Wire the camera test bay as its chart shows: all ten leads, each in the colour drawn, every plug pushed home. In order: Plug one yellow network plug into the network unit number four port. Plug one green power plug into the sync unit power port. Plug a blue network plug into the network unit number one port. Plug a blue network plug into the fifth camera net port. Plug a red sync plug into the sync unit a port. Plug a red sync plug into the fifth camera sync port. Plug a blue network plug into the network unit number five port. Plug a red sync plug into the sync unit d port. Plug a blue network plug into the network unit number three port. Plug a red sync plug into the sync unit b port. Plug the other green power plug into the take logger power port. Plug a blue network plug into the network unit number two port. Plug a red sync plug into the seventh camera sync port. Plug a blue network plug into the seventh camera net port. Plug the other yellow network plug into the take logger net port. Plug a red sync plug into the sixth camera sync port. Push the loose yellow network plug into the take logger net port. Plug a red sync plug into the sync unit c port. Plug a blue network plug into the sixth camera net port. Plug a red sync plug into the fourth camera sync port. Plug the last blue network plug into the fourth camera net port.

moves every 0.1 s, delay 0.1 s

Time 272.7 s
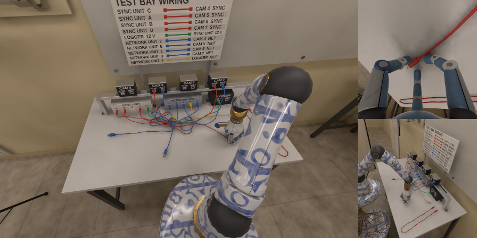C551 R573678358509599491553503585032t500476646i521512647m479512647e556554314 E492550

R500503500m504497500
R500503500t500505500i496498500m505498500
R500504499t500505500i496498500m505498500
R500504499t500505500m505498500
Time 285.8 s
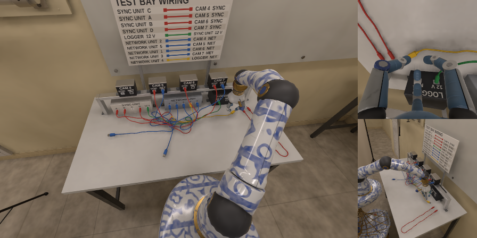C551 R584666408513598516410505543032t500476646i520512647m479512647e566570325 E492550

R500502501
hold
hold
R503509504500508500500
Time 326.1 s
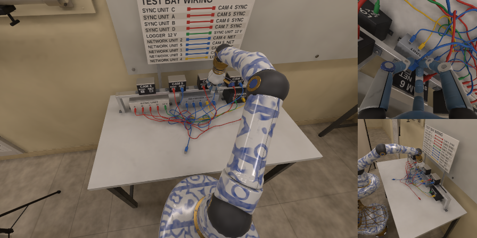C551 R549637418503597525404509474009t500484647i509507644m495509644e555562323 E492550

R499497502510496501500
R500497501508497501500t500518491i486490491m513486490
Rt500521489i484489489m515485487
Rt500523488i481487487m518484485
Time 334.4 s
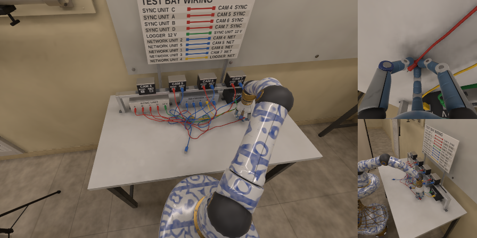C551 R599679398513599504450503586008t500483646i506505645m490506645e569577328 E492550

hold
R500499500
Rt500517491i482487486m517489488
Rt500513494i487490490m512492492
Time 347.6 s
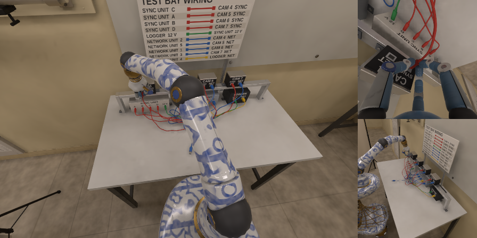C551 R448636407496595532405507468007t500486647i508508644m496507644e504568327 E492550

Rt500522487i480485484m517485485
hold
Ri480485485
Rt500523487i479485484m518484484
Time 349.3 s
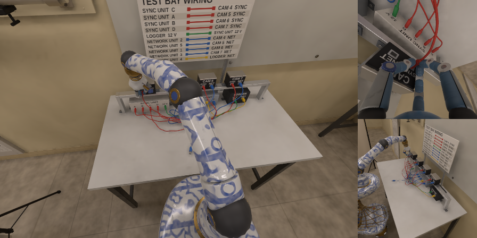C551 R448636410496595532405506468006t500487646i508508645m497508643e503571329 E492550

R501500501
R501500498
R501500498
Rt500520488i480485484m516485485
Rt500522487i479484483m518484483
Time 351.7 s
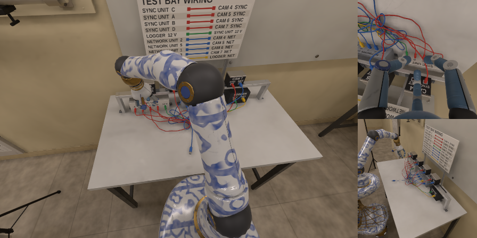C551 R464630380516595525409505540032t500476647i521512646m479512647e509549309 E492550

R523508483498534500500
R522509483499533500500
R523509484499533500500
R524509484499533501500
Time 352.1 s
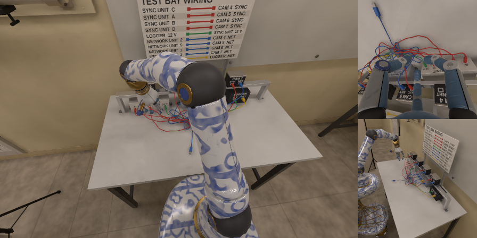C551 R473634373525596515433505574032t500476647i521512646m479512647e509548307 E492550

R524509485499534501500
R524509485499534501500
R523510486499533501500
R524510487499533501500
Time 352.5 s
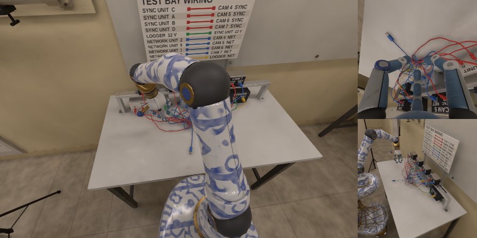C551 R483638366527596502476505597032t500476647i521512646m479512647e510546306 E492550

R524511487499534501500
R525511487500534501500
R525511488500533501500
R524511488500533501500
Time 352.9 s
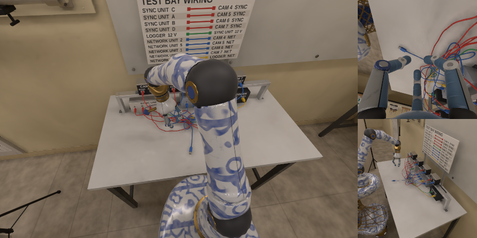C551 R493642360523597489524505597032t500476647i521512646m479512647e513545305 E492550

R524512489500533501500
R524512489501533501500
R524512489501533501500
R524512490501533501500
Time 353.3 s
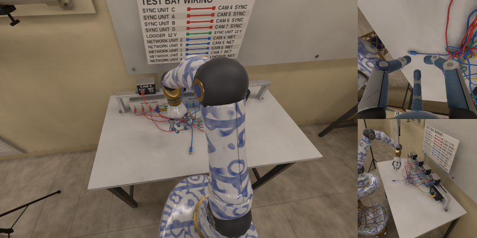C551 R503648355513597480571505571032t500476647i521512646m479512647e518543303 E492550

R523513491501533500500
R523514492500533500500
R522515492500533500500e512499501
R521518493501530500500
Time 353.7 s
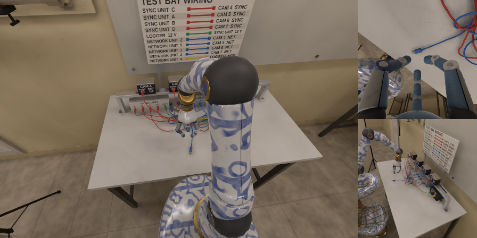C551 R512654351503597477595505530032t500476647i521512646m479512647e522542303 E492550

R517520493501525500500
R512521494501518500500
R507521495501512500500
R504517496501506500500
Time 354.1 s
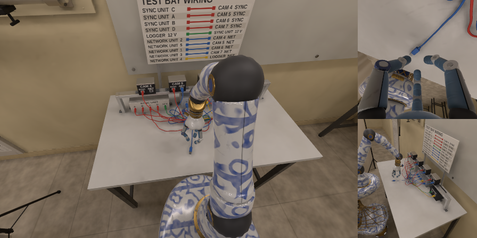C551 R517663348496598478600504502032t500476647i521512646m479512647e524544305 E492550

R501512497
R500506498500500500500
hold
hold
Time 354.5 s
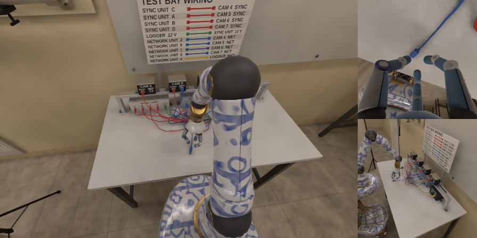C551 R518666347496598479600504500032t500476647i521512646m479512647e524545307 E492550

hold
R499509498
R499519496501499500500
R499522495
R499519496
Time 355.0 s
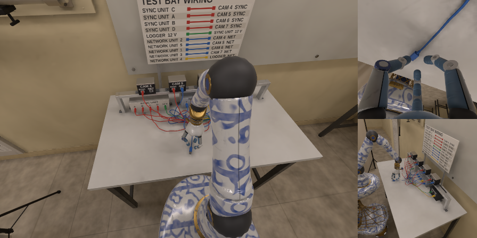C551 R517672346496598479600504501032t500476647i521512646m479512647e523547310 E492550

R499514497
R500510498
R500507498
R500505499500499500500t500503500i498499500m502499500
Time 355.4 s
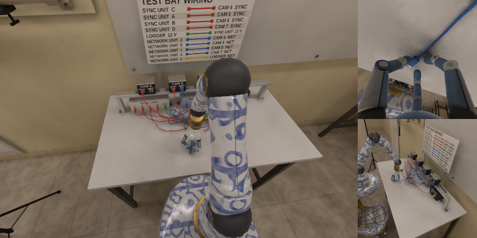C551 R517677345496598479600504501032t500476647i521512646m479512647e523548312 E492550

R500503499t500505500i496498500m504498500
R500503500t500505500m504498500
R500503500t500505500i497498501m504498500
R500504500t500505500i498498501m504497500
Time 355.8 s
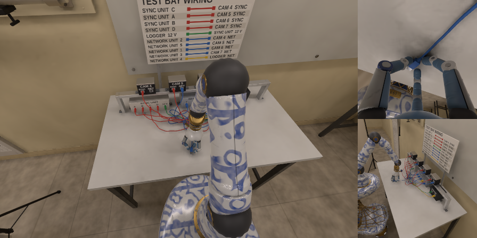C551 R517678345496598479600504501022t500482647i516510645m483510647e522549314 E492550

R500504499t500505500i498498501m504497500
R500505499t500500499i498498502m501500500
Rt500500499
Ri499498501
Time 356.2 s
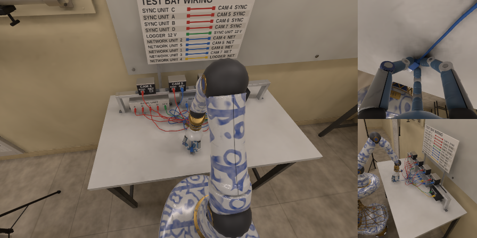C551 R517679346496598480600504501017t500482647i512508645m485509647e522549314 E492550

R499504498i499498502
Ri502500501m502498499
Rt500507497i496497498m509494496
Rt500513494i490493493m516490491
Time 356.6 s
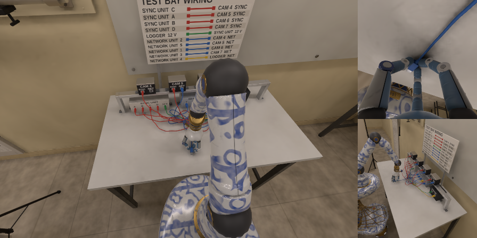C551 R517679346496598480600504501014t500482646i509507645m486509647e522550314 E492550

Rt500516492i485490490m519488488
Rt500515493
Ri488491492m512489491
Rt500517492i485489490m515488489
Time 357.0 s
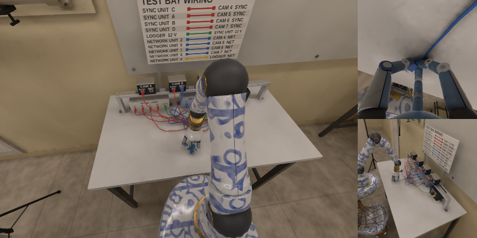C551 R517679346496598480600505501009t500483646i506506643m492508644e522550314 E492550

R501502498t500520490i482487487m518486486
R501501498t500520489i482487485m519486485
Rt500521489
R500500499
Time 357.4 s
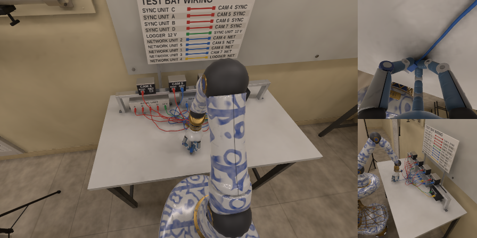C551 R517679345496598480600505502008t500484646i505506643m493508644e522550314 E492550

hold
Rt500518491i485488489m516487488
Rt500515493i489491492m511489491
R500499500m511489492
R500489500
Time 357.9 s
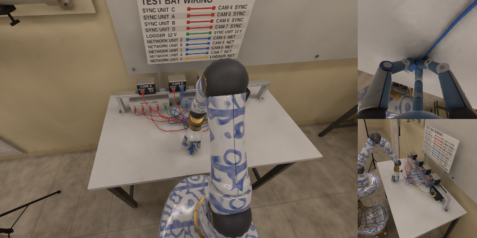C551 R517679345496598479600504501008t500483646i506506643m493508644e522550314 E492550

R499479500500501500500
R495474499500503500500
R489475500500506500500
R481478500500510500500
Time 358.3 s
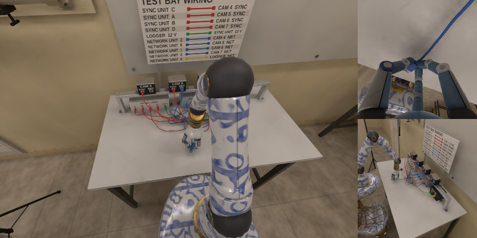C551 R516672345496598480600504500008t500483646i506506643m493508644e522546309 E492550

R474481499500514500500
R468484499500518500500
R464485500500521500500
R462486502499523501500t500517492i487490491m513489490
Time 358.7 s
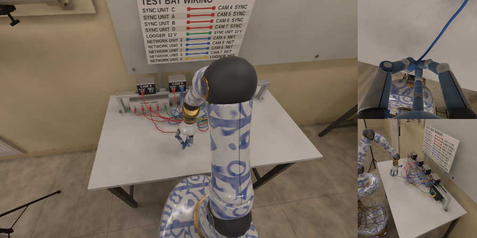C551 R504663345492598482597504477008t500483646i506506643m493508644e519542301 E492550

R463486505499524501500t500519490i485488488m516487488
R464485509500525501500t500521489i483487486m518486486
R464485511500525500500t500522488i482486485m519485485
R464485512500526500500
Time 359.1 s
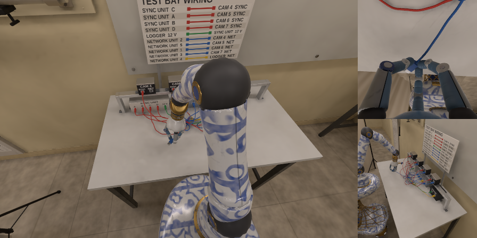C551 R489657348485598485583504445008t500484646i506506643m493508644e514542299 E492550

R465485513500526501500
R468486512501524501500
R473489510501520501500
R480492507500515501500
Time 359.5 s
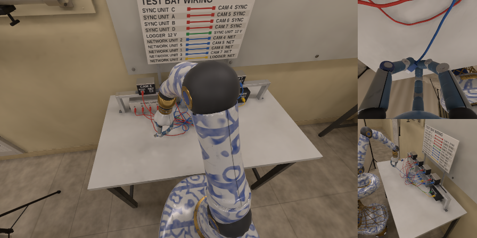C551 R476652353482598490562504421007t500484646i506506643m493508644e511542298 E492550

R487495505500510500500t500519490i484488488m516487488
R493497502t500515493i488490492m512489492
Rm512489491
Ri488490491
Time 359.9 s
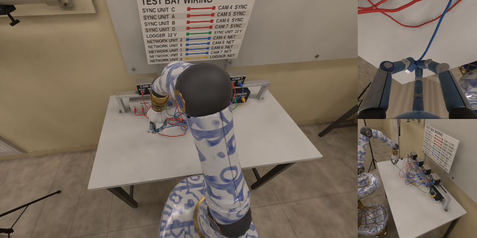C551 R470649355481598493549504413008t500483646i506506644m493508644e508543297 E492550

Rt500516492
R498499500
R487493501500499500500
R474486501500497500500
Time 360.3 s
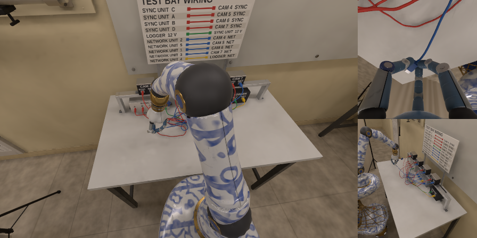C551 R469649355480598493549504413008t500483647i506506644m493508644e508543297 E492550

R467482501500496500500
R468482501500495500500
R476485503500491500500
R484487504500486500500
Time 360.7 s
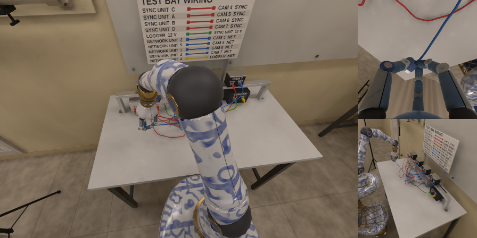C551 R457642356481598492555504416008t500483647i506506644m493508644e503545298 E492550

R496490505501480500500
R506493505501474499500
R514495506502470498500t500517491i486489490m513488490
R517496507502468498500t500519490i484488488m516487488
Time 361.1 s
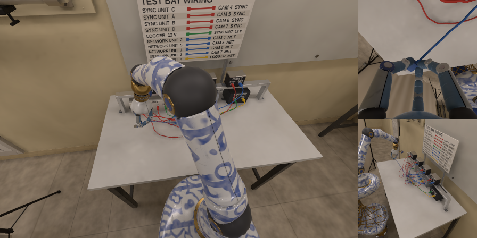C551 R456639358485598489575504433008t500483647i506506644m493508644e503546300 E492550

R519496507502467498500t500521489i482487486m518486486
R519497508502466498500t500522488i481486485m519485485
R519498507502466499500
R519499507502467499500
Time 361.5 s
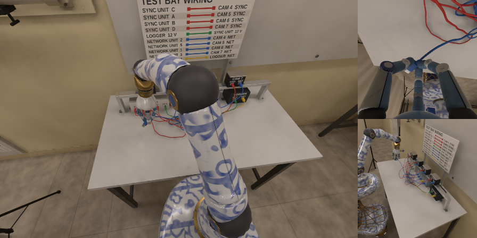C551 R464637361494599487598503481007t500484647i505506644m493508644e505547304 E492550

R519499507503467499500
R519499507503467499500
R518499506502466500500
R518499507502466500500
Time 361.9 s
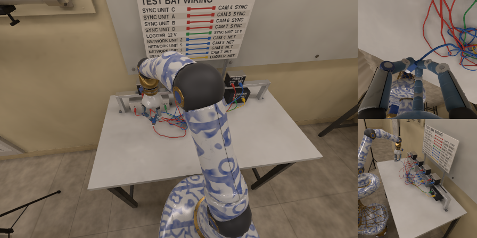C551 R471637364500599489597502523007t500484647i505506644m493508644e508546304 E492550

R518499507503467501500
R519500506503467501500e514496499
R518500506502467501500e515496500
R518501506502467501500
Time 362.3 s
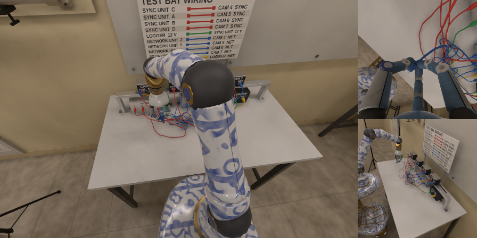C551 R480637367504600494571501570007t500484647i505506644m493508644e514544304 E492550

R517501506502467502500
R518501505501467502500
R518501506501467502500
R517502505501467502500
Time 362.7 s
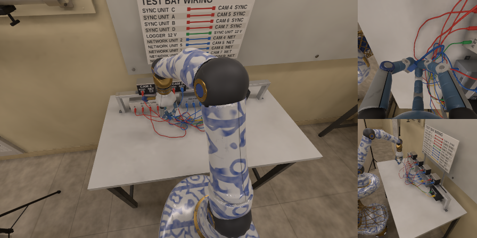C551 R488637369503600498530501595007t500484647i505506644m493508644e519543303 E492550

R514501501501468501500
R510500496500468500500
R503498491500468499500
R497497488500467498500
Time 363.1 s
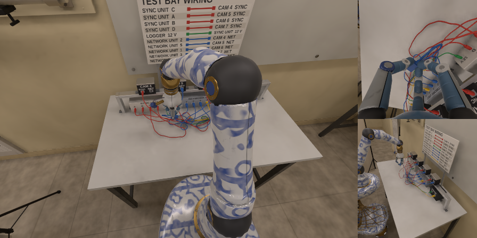C551 R493638369502600500484500599007t500484647i505506644m493508644e523542301 E492550

R490495486501467496500
R485494487501467495500
R483493492502467495500
R482494497502467496500
